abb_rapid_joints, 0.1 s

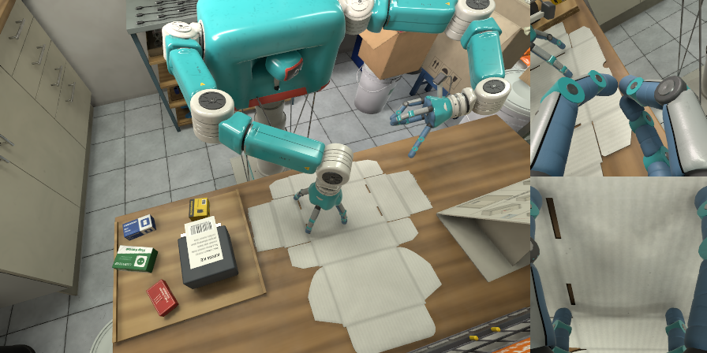R joints 96 18 -83 55 96 -83 13, 558 -22 823, 1 -1 -100, 74 68 0, 126, tips 0 -73 123, 72 0 123, 0 72 123, -72 0 123. L joints 69 79 -68 94 163 -74 23, 427 237 954, -26 -90 -36, -91 9 41, 97, tips 0 10 123, 11 0 123, 0 -101 104, -11 0 123. Torso joints 332. Base. Camera 811 -233 1488, -51 12 -85, 29 96 -4
T_ROB_R: MoveAbsJ [95.9,17.5,-82.7,54.6,96.0,-82.8,13.1], vmax, fine, tool0;
T_ROB_R: g_MoveTo 126.1;
T_ROB_R: Set_thumb [0.0,-72.6,123.2];
T_ROB_R: Set_index [72.4,0.0,123.3];
T_ROB_R: Set_middle [0.0,72.4,123.3];
T_ROB_R: Set_ring [-72.4,0.0,123.3];
T_ROB_L: MoveAbsJ [68.5,79.2,-67.8,94.2,163.2,-73.8,22.9], vmax, fine, tool0;
T_ROB_L: g_MoveTo 97.3;
T_ROB_L: Set_thumb [0.0,10.2,123.0];
T_ROB_L: Set_index [10.5,0.0,123.3];
T_ROB_L: Set_middle [0.0,-100.5,104.3];
T_ROB_L: Set_ring [-10.6,0.0,123.3];
Set_torso [332.0];
Set_base [0.0,0.0,0.0];

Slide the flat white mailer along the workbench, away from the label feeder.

T_ROB_R: MoveAbsJ [95.4,17.1,-82.9,53.7,95.7,-82.5,12.5], vmax, fine, tool0;
T_ROB_L: g_MoveTo 97.5;
T_ROB_L: Set_thumb [0.0,10.3,123.0];
T_ROB_L: Set_index [10.3,0.0,123.2];
T_ROB_L: Set_middle [0.0,-100.3,104.5];
T_ROB_L: Set_ring [-10.3,0.0,123.2];
Set_base [-0.1,0.0,0.0];
